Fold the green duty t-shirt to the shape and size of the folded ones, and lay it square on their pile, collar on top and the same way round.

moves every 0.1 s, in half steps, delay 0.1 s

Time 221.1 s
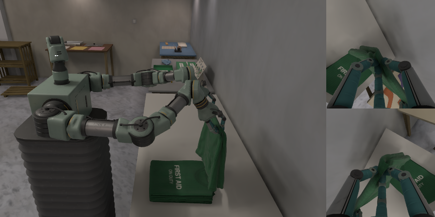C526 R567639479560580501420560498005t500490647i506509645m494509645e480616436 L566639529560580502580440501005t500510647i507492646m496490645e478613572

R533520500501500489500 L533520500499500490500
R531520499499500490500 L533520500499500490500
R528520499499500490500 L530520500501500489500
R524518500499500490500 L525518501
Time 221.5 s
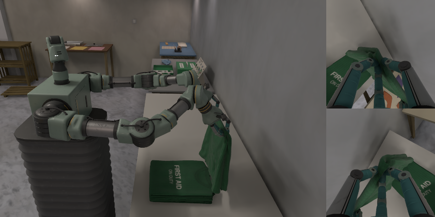C526 R573642479564577501423564498005t500490647i506509645m494509645e480618438 L572642529564577501577436501005t500510646i507492646m496490645e479615569

R518514500 L518514500500500492500
R513510499500500494500 L513508499
L506504500
hold
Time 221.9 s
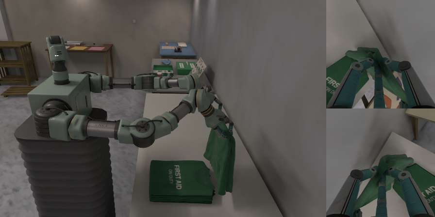C526 R576645479567575501425567498005t500490647i506509645m494509645e480619439 L575644529566575501575434501005t500510646i507492646m496490645e479617568

hold
hold
hold
hold
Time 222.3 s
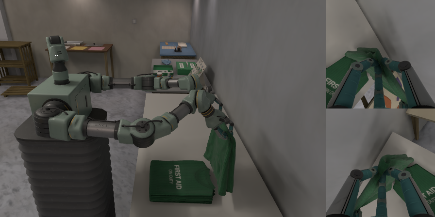C526 R576645479567574501426567498005t500490647i506509645m494509645e480619439 L575645529567575502575433501005t500510646i507492646m496490645e479617568

hold
L493496501
hold
hold
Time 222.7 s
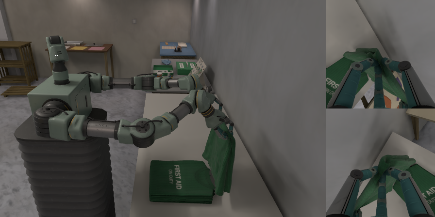C526 R576645479567574501426567498005t500490647i506509645m494509645e480619439 L575645529567575502575433501005t500510646i507492646m496490645e479617568

hold
hold
hold
hold
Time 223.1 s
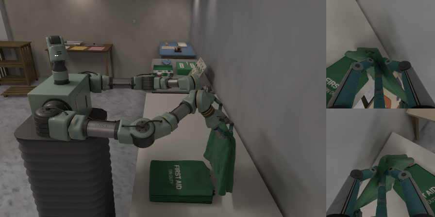C526 R576645479567574501426567498005t500490647i506509645m494509645e480619439 L575645529567575502575433501005t500510646i507492646m496490645e479617568

hold
hold
hold
hold
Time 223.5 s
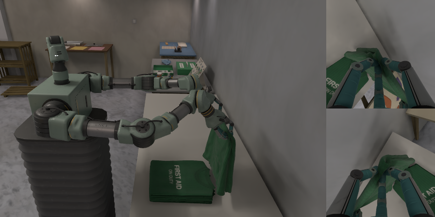C526 R576645479567574501426567498005t500490647i506509645m494509645e480619439 L575645529567575502575433501005t500510646i507492646m496490645e479617568

hold
R493500501 L493500498
R492504500 L492504500
R486512499 L486512499
R483518499 L483516502
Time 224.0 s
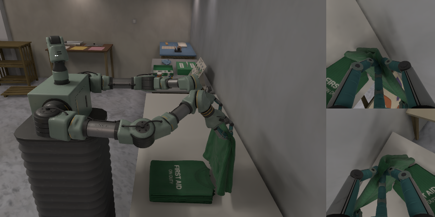C526 R576645479567574501426567498005t500490647i506509645m494509645e480620439 L575645529567575502575433501005t500510646i507492646m496490645e479618569

R479522500 L479522500
R476524500 L476526500
R473526500 L473528500
R470528500 L470528500
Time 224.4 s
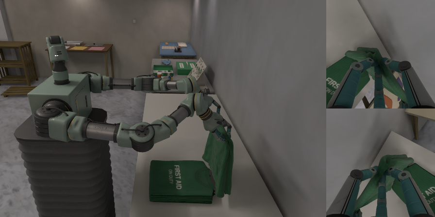C526 R574650479567574501426567498005t500490647i506509645m494509645e479624436 L572649529567575502575433501005t500510646i507492646m496490645e478621572

R469526498 L470524500
R467524500 L467524500
R467522500 L466522501
R465520499 L466520501
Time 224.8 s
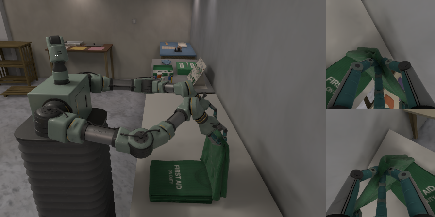C526 R569654479567574501426567498005t500490647i506509645m494509645e478628432 L568654529567575502574433501005t500510646i507492646m496490645e477625576

R463522501 L465520499
R463520501 L463520501
R463520498 L462520499
R462520499 L462520499
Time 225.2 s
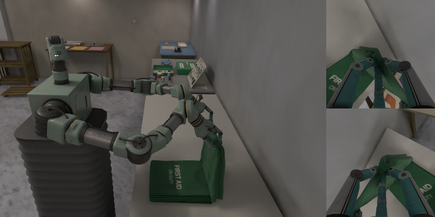C526 R564658479567574501426567498005t500490647i506509645m494509645e477632428 L563658529567574502574433501005t500510646i507492646m496490645e476628579

R462518499 L463520501
R462520499 L463520501
R463520501 L462518499
R465520499 L463520501
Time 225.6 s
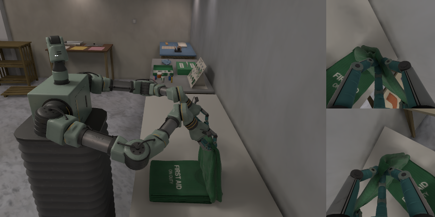C526 R559662478567574502426567498005t500490647i506509645m494509645e475635424 L557662529567574501574433501005t500510646i507492646m496490645e474631583

R465520499 L463520501
R465522499 L465522499
R465522499 L466522501
R465522499 L466522501
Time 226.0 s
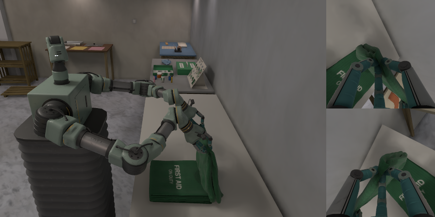C526 R554666478567574502426567498005t500490647i506509645m494509645e473638421 L552665529567574501574433501005t500510646i507492646m496490645e473634585

R466522501 L466522501
R466522501 L466522498
R466522501 L467524500
R467524500 L467524500
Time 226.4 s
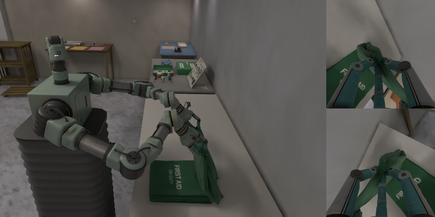C526 R549670478567574502426567498005t500490647i506509645m494509645e472642419 L547669529567574502574433501005t500510646i507492646m496490645e471636587

R467524500 L466524501
R467524500 L467522500
R466524501 L467524500
R467524500 L467524500
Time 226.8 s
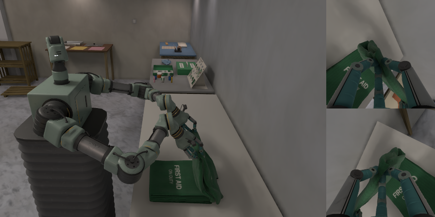C526 R544674478567574501426567498005t500490647i506509645m494509645e470645417 L542674529567574501574433501005t500510646i507492646m496490645e470639589

R467522500 L467524500
R467524500 L467524500
R467524500 L467524500
R469524501 L469524501
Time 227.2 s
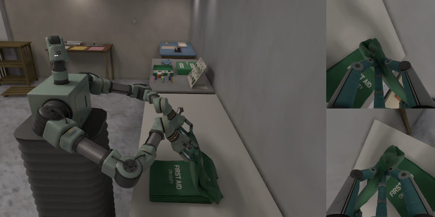C526 R539678478567574501426567498005t500490647i506509645m494509645e468648415 L538678528567575501575433501005t500510646i507492646m496490645e468642591

R469524501 L469524501
R469526501 L469526501
R472522498 L470524500
R475520499 L475520499
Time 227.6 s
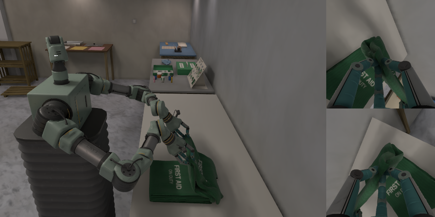C526 R534683478567574502426567498005t500490647i506509645m494509645e466651414 L533683528567575502575433501005t500510646i507492646m496490645e466645592

R480514499 L479514500
R484510501 L483510499
hold
R493502501
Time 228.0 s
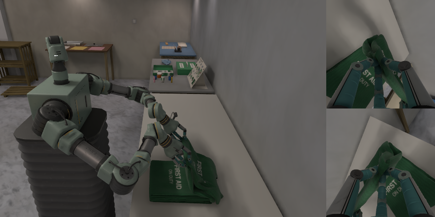C526 R532686478567574501426567498005t500490647i506509645m494509645e465653413 L530685528567575501575433501005t500510646i507492646m496490645e465647593

L496498501
hold
hold
hold
hold
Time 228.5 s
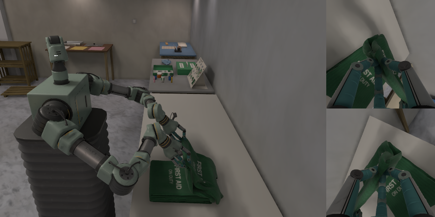C526 R531686478567574501426567498005t500490647i506509645m494509645e465653413 L530686528567575502575433501005t500510646i507492646m496490645e465647593

hold
L500498500
hold
hold
hold
L497496500
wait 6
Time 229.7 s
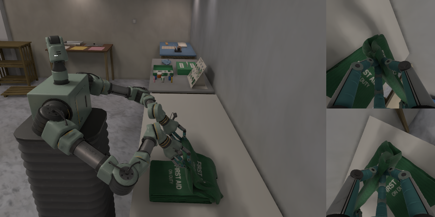C526 R531686478567574501426567498005t500490647i506509645m494509645e465653413 L530686528567575502575433501005t500510646i507492646m496490645e465647593

R494498500 L494500500
R489502499 L490502501
R483506499 L484506501
R480510499 L480510499
R476514500e489520499 L475514499
R473516500 L470516500
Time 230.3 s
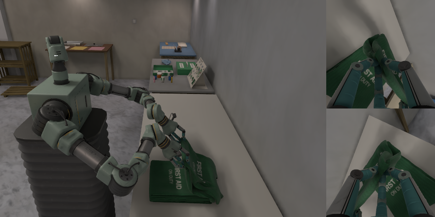C526 R529687478567574501426567498005t500490647i506509645m494509645e464654412 L528687528567575501574433501005t500510646i507492646m496490645e464649593

R469518501 L469518501
R467518500 L469518501
R469518501 L470520500
R470520500 L470520500
